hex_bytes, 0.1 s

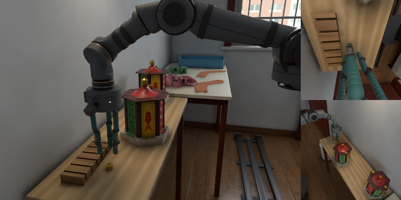R -138 376 663, 0 100 0, 89 -1 46, 40. Base. Camera 1214, 0 31 95, 100 1 0

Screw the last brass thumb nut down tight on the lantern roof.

7FF803816800800800B03800800800
